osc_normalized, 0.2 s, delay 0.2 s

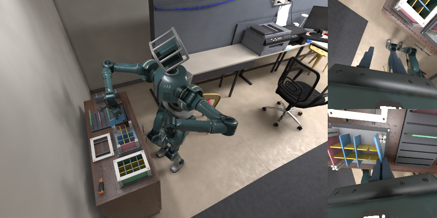R 436 -161 977, 0 0 -100, -2 -100 0, 3. L 349 330 1078, 0 0 -100, 0 -100 0, 44. Base. Camera 741 727 1975, -46 -52 -72, -75 67 -1

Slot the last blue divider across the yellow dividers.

[-0.009, 0.128, -0.050, -0.002, -0.001, -0.179, 1.00, 0.000, 0.000, 0.000, 0.000, 0.000, 0.000, 0.20, 0.000, 0.000, 0.000]
